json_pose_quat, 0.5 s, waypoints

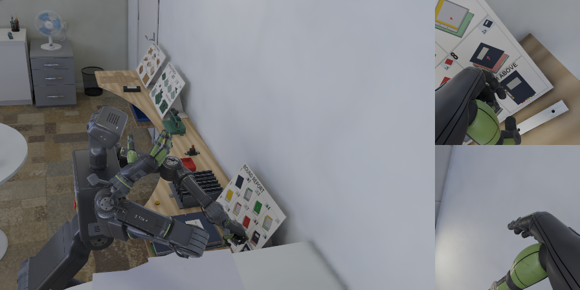R 140 -298 1511, 32 76 56, 75 -56 34, 96, tips 15 -12 123, 21 106 124, 4 106 125, -13 107 122, -28 104 102. L 546 -191 878, 0 1 -100, -100 3 0, 17, tips 17 -25 107, 17 -70 107, 6 -44 75, -10 -40 66, -22 -39 60. Base. Camera -91 -1352 2117, 35 80 -50, 93 -34 10
{"right": {"position": [0.140, -0.298, 1.511], "rotation": [0.326, -0.327, -0.335, -0.821], "gripper": 0.096, "thumb": [0.015, -0.012, 0.123], "index": [0.021, 0.106, 0.124], "middle": [0.004, 0.106, 0.125], "ring": [-0.013, 0.107, 0.122], "little": [-0.028, 0.104, 0.102]}, "left": {"position": [0.546, -0.191, 0.878], "rotation": [0.004, -0.696, 0.718, 0.003], "gripper": 0.017, "thumb": [0.017, -0.025, 0.107], "index": [0.017, -0.070, 0.107], "middle": [0.006, -0.044, 0.075], "ring": [-0.010, -0.040, 0.066], "little": [-0.022, -0.039, 0.060]}, "base": [0.000, 0.000, 0.000]}

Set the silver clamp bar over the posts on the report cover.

{"right": {"rotation": [0.325, -0.327, -0.336, -0.821]}, "left": {"position": [0.530, -0.200, 0.837], "rotation": [0.001, -0.696, 0.718, 0.000], "thumb": [0.017, -0.024, 0.107], "index": [0.016, -0.070, 0.107], "middle": [0.006, -0.044, 0.074], "ring": [-0.009, -0.040, 0.066], "little": [-0.021, -0.039, 0.060]}}
